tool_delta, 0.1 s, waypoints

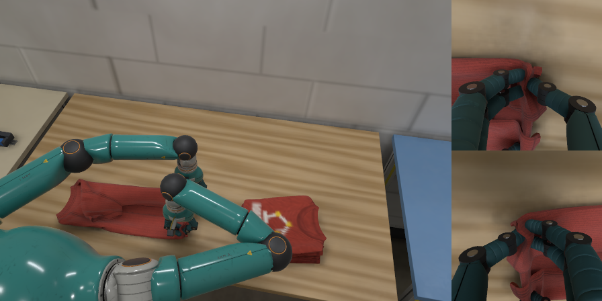R -141 1015 551, -1 100 1, -99 -1 14, 0, tips 0 -9 144, 12 6 144, -12 8 144. L -120 1015 688, 0 100 1, 99 0 -14, 1, tips 0 9 143, 12 -9 145, -12 -9 144. Base. Camera 1049, 0 76 65, 100 1 0

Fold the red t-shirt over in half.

R501510490500500500501t500524486i500485492m500482492 L499490490500501499499t500479487i500517492m500517492
